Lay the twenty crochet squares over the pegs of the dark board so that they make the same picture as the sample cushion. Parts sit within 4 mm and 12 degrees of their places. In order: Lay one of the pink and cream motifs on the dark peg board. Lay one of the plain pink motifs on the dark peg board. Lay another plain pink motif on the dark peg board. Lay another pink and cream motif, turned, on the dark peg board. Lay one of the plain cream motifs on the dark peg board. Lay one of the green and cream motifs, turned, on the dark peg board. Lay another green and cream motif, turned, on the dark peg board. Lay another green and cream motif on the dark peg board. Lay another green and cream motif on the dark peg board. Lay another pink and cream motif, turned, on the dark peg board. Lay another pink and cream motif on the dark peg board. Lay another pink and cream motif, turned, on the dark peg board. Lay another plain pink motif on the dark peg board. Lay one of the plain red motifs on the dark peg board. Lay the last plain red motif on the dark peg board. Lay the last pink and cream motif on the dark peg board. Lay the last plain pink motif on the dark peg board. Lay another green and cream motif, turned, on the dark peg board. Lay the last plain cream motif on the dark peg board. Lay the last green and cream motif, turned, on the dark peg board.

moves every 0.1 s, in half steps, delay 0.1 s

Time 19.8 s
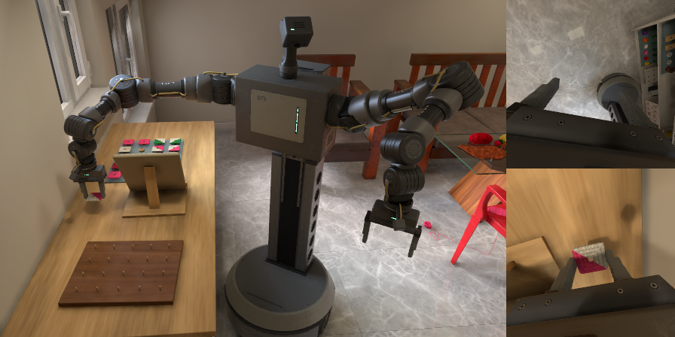C533 R349728557501600500400501495055e377638609 L592690451500600500412500547110e629590491

R533500371
R538500372
R543502372
R547506374500502500500
R549510378
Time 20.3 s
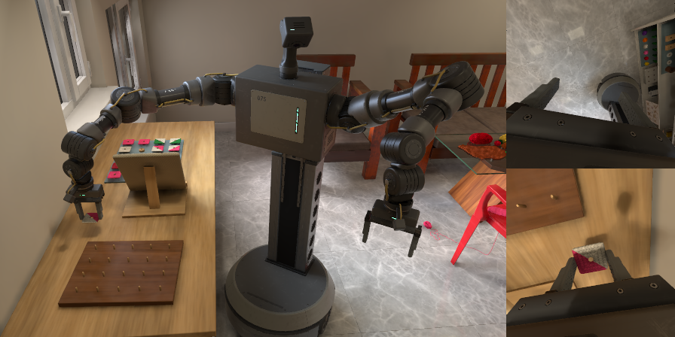C533 R358728524500600500400500495055e387639577 L592690451500600500412500547110e629590491

R546516396500502500500e603540370
R537518411e607548388
R526516432e583542425
R519512451e553532460
R509510473
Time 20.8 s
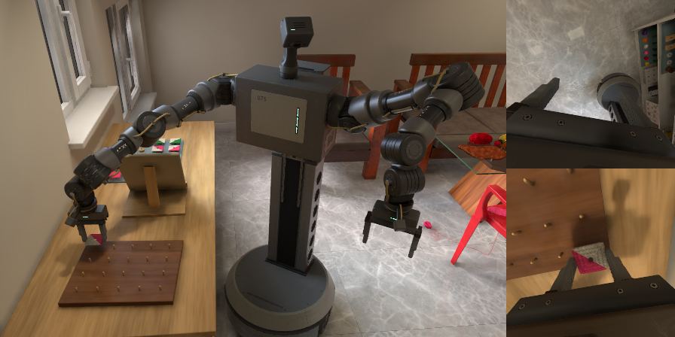C533 R368732501500600501400500496055e411649548 L592691451500600500412500547110e629590491

R504506491
hold
hold
hold
R494500506
R489502509
